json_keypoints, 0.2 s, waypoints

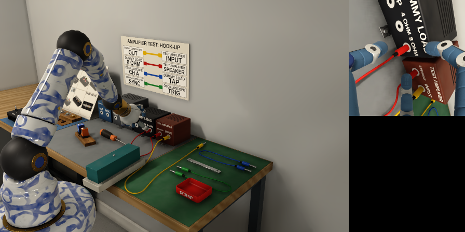R 582 384 95, 66 41 -63, 73 -57 38, 58, tips 0 -38 146, 32 19 147, -32 18 146. Base. Camera -19 -836 631, 50 79 -35, 84 -54 -1
{"arm": {"points": [503.4, 335.7, 171.2, 553.7, 406.9, 80.0, 610.6, 362.0, 110.1], "thumb": [0.0, -38.0, 146.4], "index": [31.9, 18.6, 146.6], "middle": [-32.0, 18.1, 146.3]}, "base": [0.0, 0.0, 0.000]}

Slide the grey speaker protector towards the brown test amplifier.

{"arm": {"points": [483.7, 291.5, 234.4, 497.2, 364.5, 128.4, 579.0, 317.9, 150.9], "thumb": [0.0, -46.4, 146.3], "index": [40.3, 23.2, 146.5], "middle": [-40.5, 23.0, 146.2]}, "base": [-0.6, 0.8, 0.000]}
